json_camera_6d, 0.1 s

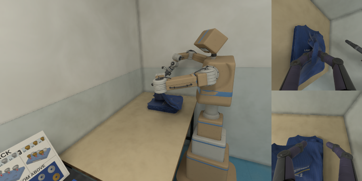R 291 -120 1592, -50 67 55, 48 -31 82, 54, tips 0 -36 146, 0 35 147. L 232 4 1377, 4 35 94, 17 -93 34, 2, tips 0 8 146, 0 -11 147. Base. Camera 692, -9 -95 -31
{"right": {"position": [0.291, -0.120, 1.592], "rotation": [-0.726, -0.667, 0.165, 0.475, -0.315, 0.822], "gripper": 0.054, "thumb": [0.000, -0.036, 0.146], "index": [0.000, 0.035, 0.147]}, "left": {"position": [0.232, 0.004, 1.377], "rotation": [-0.985, -0.144, 0.098, 0.169, -0.926, 0.338], "gripper": 0.002, "thumb": [0.000, 0.008, 0.146], "index": [0.000, -0.011, 0.147]}, "base": [0.000, 0.000, 0.000]}

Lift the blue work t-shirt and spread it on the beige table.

{"right": {"position": [0.291, -0.120, 1.592], "rotation": [-0.726, -0.667, 0.164, 0.475, -0.315, 0.821], "gripper": 0.054, "thumb": [0.000, -0.035, 0.146], "index": [0.000, 0.035, 0.147]}, "left": {"position": [0.247, -0.011, 1.360], "rotation": [-0.985, -0.113, 0.131, 0.153, -0.922, 0.355], "gripper": 0.000, "thumb": [0.000, -0.018, 0.132], "index": [0.000, 0.025, 0.125]}, "base": [0.000, 0.000, 0.000]}
